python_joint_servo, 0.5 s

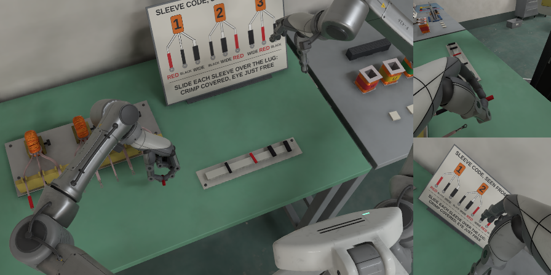R joints 67 76 -29 102 -104 93 -143, 599 -314 306, 0 0 -100, 100 0 0, 104, tips 9 -10 133, 25 112 135, 7 113 135, -11 113 131. L joints 67 42 -56 92 122 -88 -33, 533 81 68, -47 14 -87, 26 96 1, 0, tips 18 -44 123, 20 -59 124, 7 -49 68, -11 -46 61. Torso joints 640. Base. Camera 8 316 1211, 44 -30 -85, -49 -87 6
right.servo_j([1.174, 1.322, -0.509, 1.777, -1.811, 1.616, -2.492])
right.gripper.move(0.104)
right.move_thumb(0.009, -0.010, 0.133)
right.move_index(0.025, 0.112, 0.135)
right.move_middle(0.007, 0.113, 0.135)
right.move_ring(-0.011, 0.113, 0.131)
left.servo_j([1.176, 0.731, -0.979, 1.604, 2.131, -1.542, -0.583])
left.gripper.move(0.000)
left.move_thumb(0.018, -0.044, 0.123)
left.move_index(0.020, -0.059, 0.124)
left.move_middle(0.007, -0.049, 0.068)
left.move_ring(-0.011, -0.046, 0.061)
torso.move(0.640)
base.move(0.000, 0.000, 0.000)

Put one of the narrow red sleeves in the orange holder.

left.servo_j([1.181, 0.723, -0.973, 1.503, 2.139, -1.621, -0.655])
left.move_thumb(0.019, -0.048, 0.121)
left.move_index(0.020, -0.056, 0.123)
left.move_ring(-0.011, -0.046, 0.060)
